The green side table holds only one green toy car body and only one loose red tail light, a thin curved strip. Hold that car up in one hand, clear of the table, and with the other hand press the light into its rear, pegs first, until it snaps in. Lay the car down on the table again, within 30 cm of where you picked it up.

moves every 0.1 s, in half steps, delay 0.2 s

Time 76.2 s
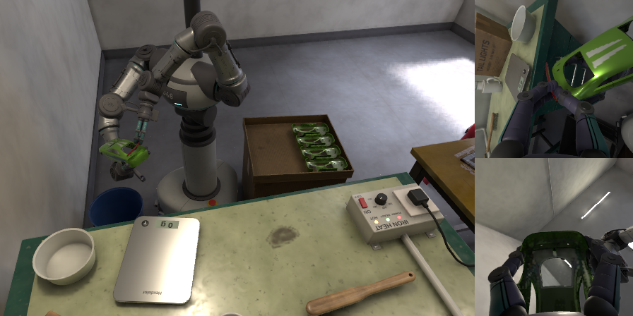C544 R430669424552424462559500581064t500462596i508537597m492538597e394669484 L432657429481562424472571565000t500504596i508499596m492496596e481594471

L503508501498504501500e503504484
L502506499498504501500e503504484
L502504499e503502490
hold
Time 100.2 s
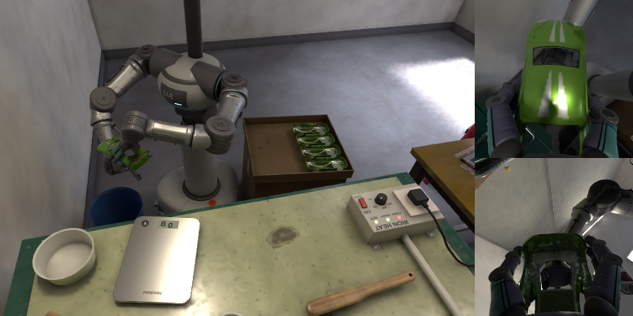C544 R430672424564439453558499581077t500456596i508543597m492546597e388663485 L417672433457585530558501582065t500538597i508461597m492462597e490647428

hold
hold
Rm500497501
Rm500495502
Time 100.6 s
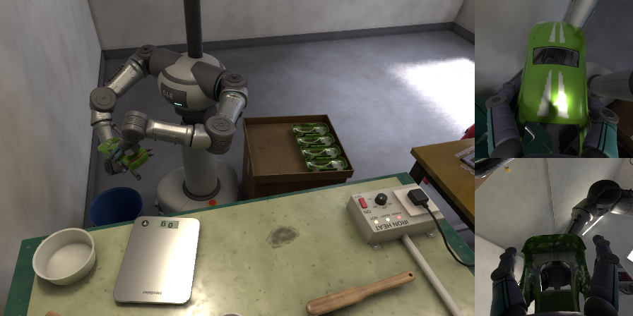C544 R430672424564439453558499581083t500449595i508549597m492555595e388663485 L417672433457585530558501582065t500538597i508461597m492462597e490647428

Rt500501501m500495502
Rm500496501
Rm500496501
hold
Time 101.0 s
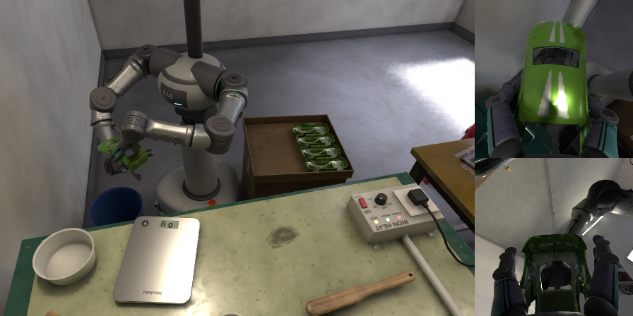C544 R430672424564439453558499581083t500450596i508549597m492550596e388663485 L417672433457585530558501582065t500538597i508461597m492462597e490647428

R499506503
R494516506
R485534512
R478550516m500501500
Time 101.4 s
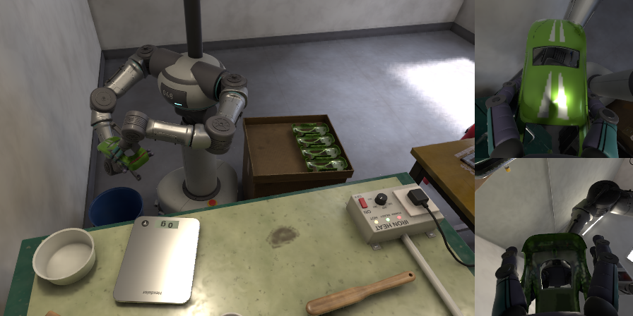C544 R429674425564439453558499581083t500450596i508549597m492548597e388665486 L417672433457585530558501582065t500538597i508461597m492462597e490647428

R475560520
R475564520m500501500
R481558518
R486542514
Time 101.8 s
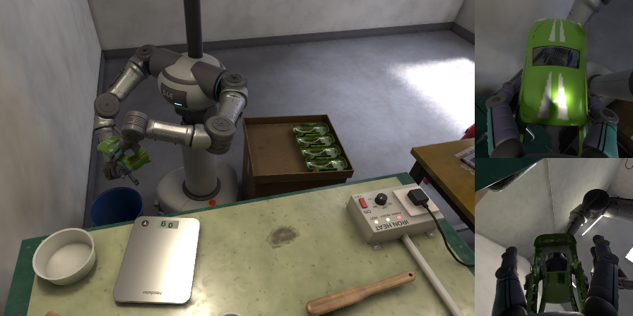C544 R424686429564439453558499581083t500450596i508549597m492549597e390673488 L417672433457585530558501582065t500538597i508461597m492462597e490647428

R492524507
R497510503
hold
hold
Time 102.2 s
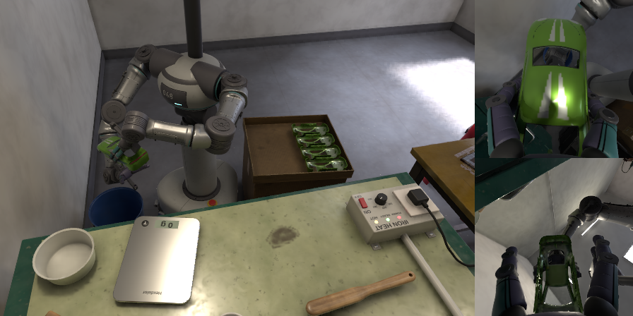C544 R422692430564439453558499581083t500450596i508549597m492549597e393678489 L417672433457585530558501582065t500538597i508461597m492462597e490647428

L502482499
L503468497500496500500
L514460486500486500500
L525458474498476501500
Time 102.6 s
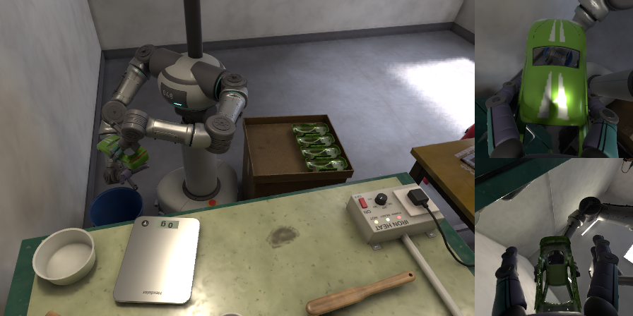C544 R422692430564439453558499581083t500450596i508549597m492549597e393678489 L418668433456585529557501582065t500538597i508461597m492462597e490646428

L535466466499468503500
L538478463501464502500
L540486458501462502500
L540488458501462502500
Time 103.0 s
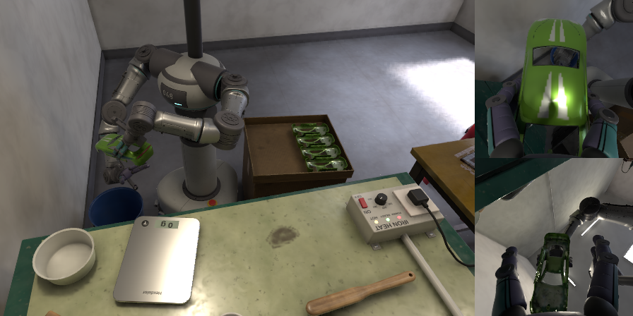C544 R422692430564439453558499581083t500450596i508549597m492549597e393678489 L424662426450585519538501593065t500538597i508461597m492462597e498642427

L541488460501462502500
L543488459499462503500
L545488460498462501500
L545490460500462500500
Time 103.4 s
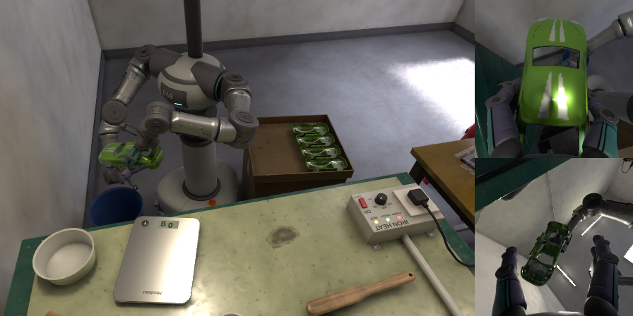C544 R422692430564439453558499581083t500450596i508549597m492549597e393678489 L433659416446584504510502600065t500538597i508461597m492462597e507641428

L545490460501462502500
L548492462499462503500e537508508
L550494461498462501500e535508509
L552494460498462501500
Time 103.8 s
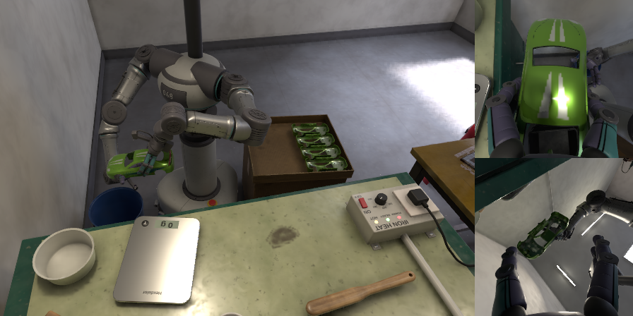C544 R422692430564439453558499581083t500450596i508549597m492549597e393678489 L443658407446583488481502598065t500538597i508461597m492462597e515641429

L552494462498462501500
L555496463499462503500
L557498463499462503500
L559498464498462501500
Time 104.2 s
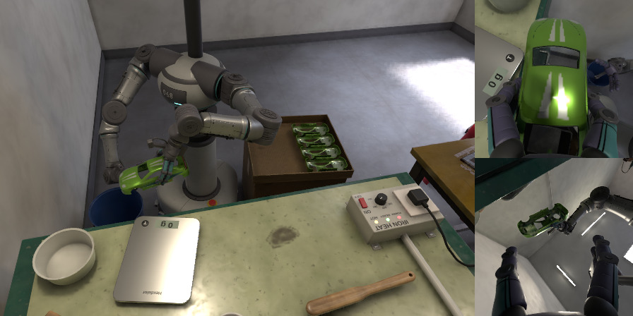C544 R422692430564439453558499581083t500450596i508549597m492549597e393678489 L454657399451583472454502589065t500538597i508461597m492462597e523641432

L561500463500462500500
L561500463498462501500
L564502464498462501500
L564504466498462501500
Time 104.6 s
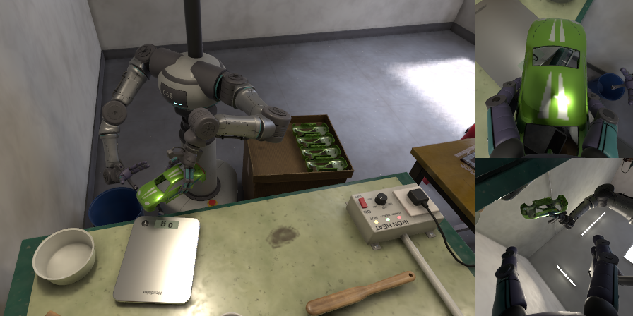C544 R422692430564439453558499581083t500450596i508549597m492549597e393678489 L467657390460582459431503572065t500538597i508461597m492462597e529641435

L567506468498462501500
L570506469498462501500
L572506470498462501500
L573508474498462501500
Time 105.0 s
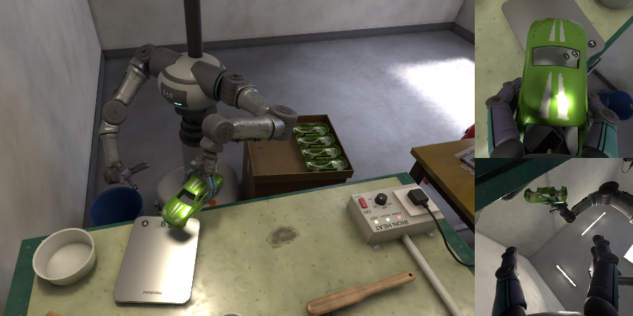C544 R422692430564439453558499581083t500450596i508549597m492549597e393678489 L482659383473581448413503550065t500538597i508461597m492462597e534642438

L574508476498462501500
L575510477500462500500
L577510479499462498500
L580512480497462499500
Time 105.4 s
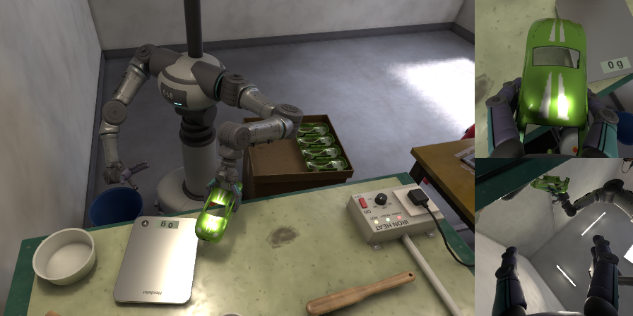C544 R422692430564439453558499581083t500450596i508549597m492549597e393678489 L498661377488581442403502524065t500538597i508461597m492462597e538643441

L581512482498462501500
L581514484498462501500
L581516484497464499500
L576520486497466499500
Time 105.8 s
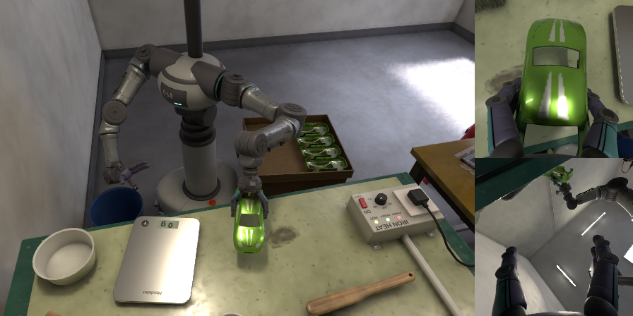C544 R422692430564439453558499581083t500450596i508549597m492549597e393678489 L516664373505580440400503495065t500538597i508461597m492462597e541645444

L554532491500474500500
L532544495500484500500
L514538497
L504524499
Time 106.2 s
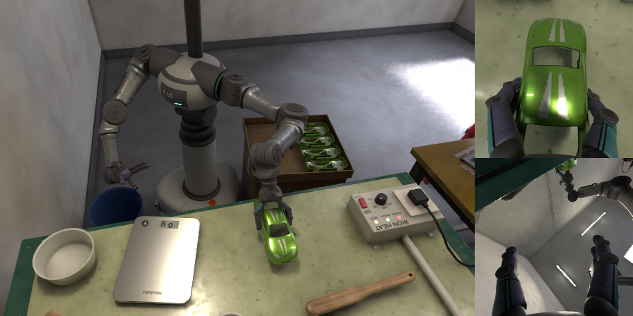C544 R422692430564439453558499581083t500450596i508549597m492549597e393678489 L528671370517580442403503476065t500538597i508461597m492462597e543646445

L500518500
L501514502
L499508503
hold
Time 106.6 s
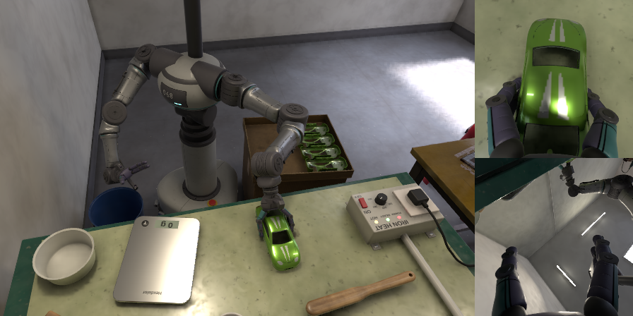C544 R422692430564439453558499581083t500450596i508549597m492549597e393678489 L529676370517580442403503475065t500538597i508461597m492462597e543647446

hold
hold
L500500500t500485500i500514500m500514500
Lt500499500i500500501m500500501
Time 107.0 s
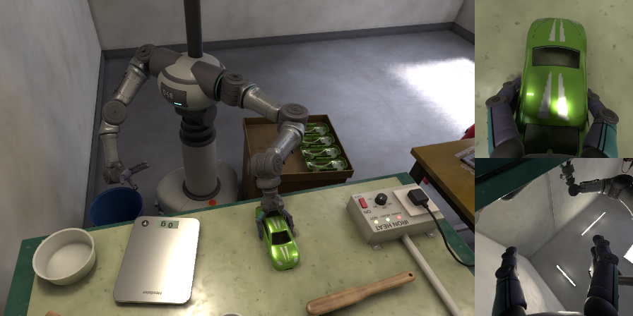C544 R422692430564439453558499581083t500450596i508549597m492549597e393678489 L529676370517580442403503476065t500538597i508461597m492462597e543647446

Lt500501500i500499500m500499500
hold
Li500499500m500499500
Lt500500501
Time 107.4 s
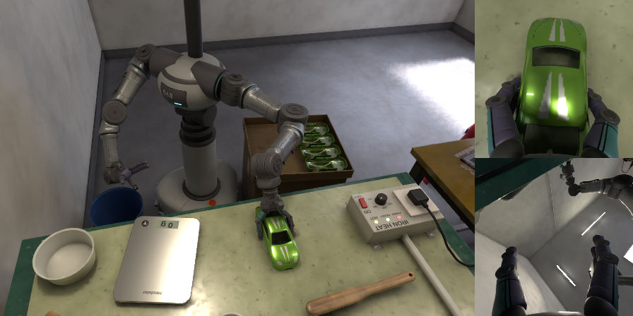C544 R422692430564439453558499581083t500450596i508549597m492549597e393678489 L529676370517580442403503476070t500541596i508459597m492460597e543647446

Lt500504500i500496500m500496500
Lt500509499i500493500m500492500
Li500493500
Lt500505500m500495500
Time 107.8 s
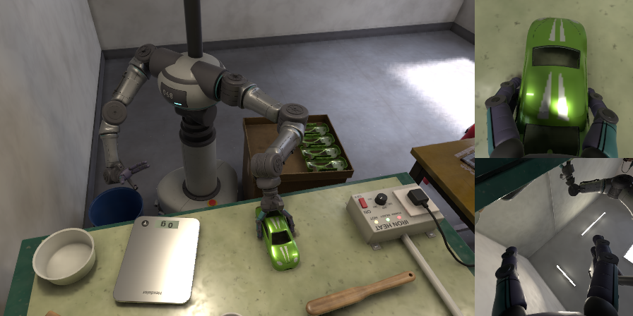C544 R422692430564439453558499581083t500450596i508549597m492549597e393678489 L529676370517580442403503476078t500545596i508455597m492456597e543647446

hold
hold
hold
hold
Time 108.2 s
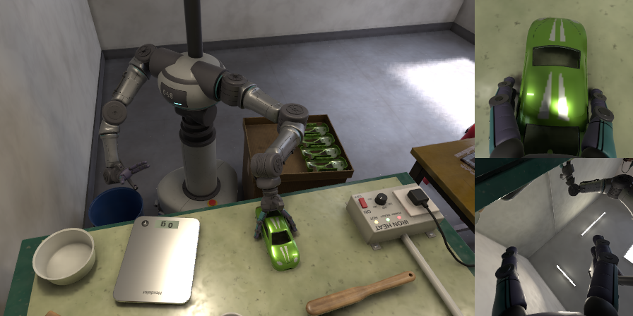C544 R422692430564439453558499581083t500450596i508549597m492549597e393678489 L529676370517580442403503476083t500550596i508451597m492450597e543647446

Lm500501500
hold
L499494503
L498484507
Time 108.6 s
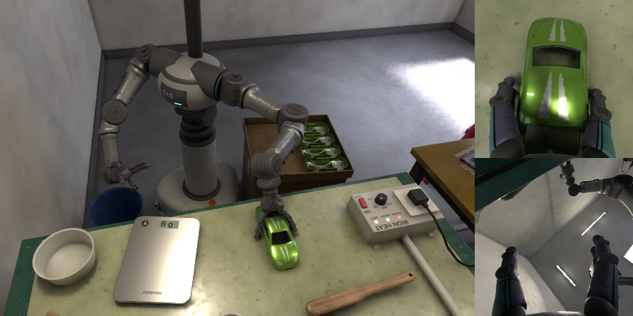C544 R422692430564439453558499581083t500450596i508549597m492549597e393678489 L529676370517580442403503476083t500550596i508451597m492451597e543647446

L495472517
L492458526
L489450536
L488448543
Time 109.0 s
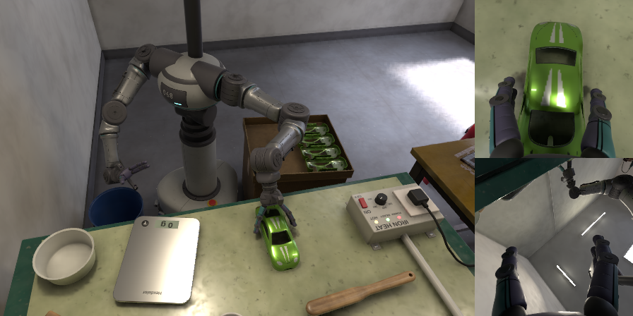C544 R422692430564439453558499581083t500450596i508549597m492549597e393678489 L528671373517580442403503476083t500550596i508451597m492451597e545646447

L486450545
L486454545
L488462538
L491472529
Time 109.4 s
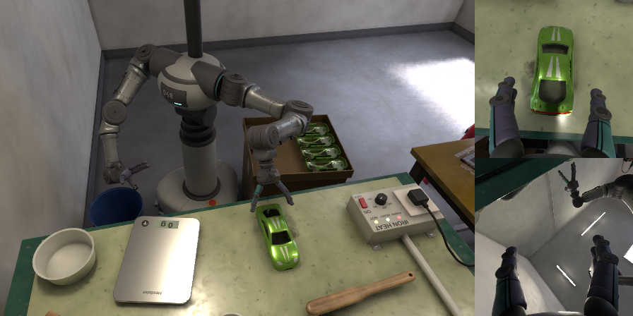C544 R422692430564439453558499581083t500450596i508549597m492549597e393678489 L525660383517580442403503476083t500550596i508451597m492451597e547646450

L495484517
L498494507
hold
hold
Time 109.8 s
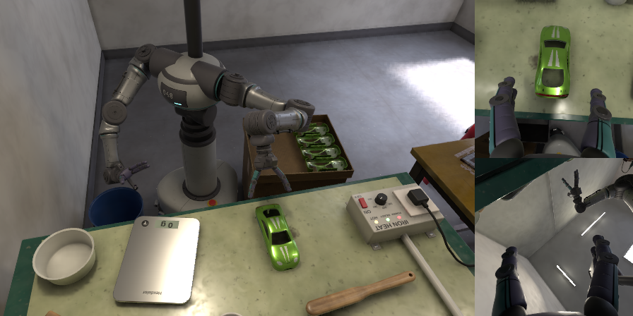C544 R422692430564439453558499581083t500450596i508549597m492549597e393678489 L524656387517580442403503476083t500550596i508451597m492451597e548646451

hold
hold
hold
hold
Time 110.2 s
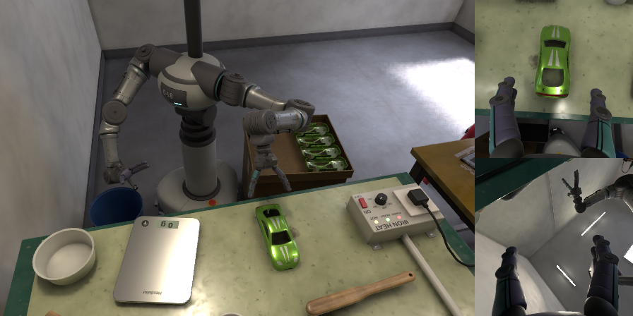C544 R422692430564439453558499581083t500450596i508549597m492549597e393678489 L524656387517580442403503476083t500550596i508451597m492451597e548646451

hold
hold
hold
hold
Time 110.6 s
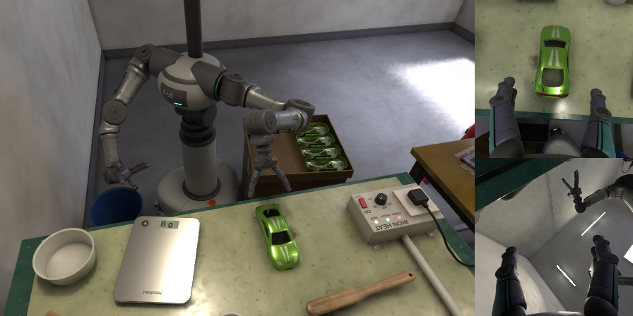C544 R422692430564439453558499581083t500450596i508549597m492549597e393678489 L524656387517580442403503476083t500550596i508451597m492451597e548646451

hold
hold
hold
hold
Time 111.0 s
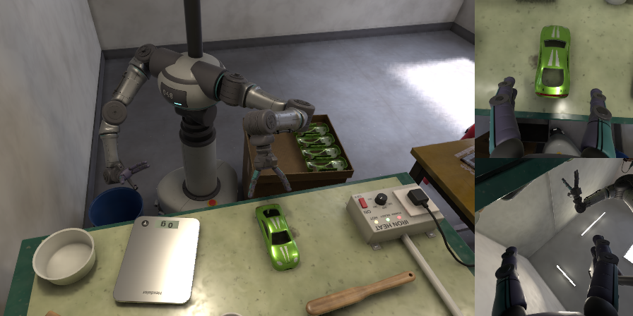C544 R422692430564439453558499581083t500450596i508549597m492549597e393678489 L524656387517580442403503476083t500550596i508451597m492451597e548646451

hold
hold
hold
hold
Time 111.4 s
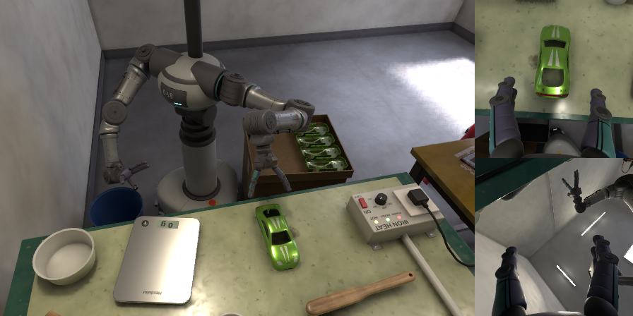C544 R422692430564439453558499581083t500450596i508549597m492549597e393678489 L524656387517580442403503476083t500550596i508451597m492451597e548646451

done
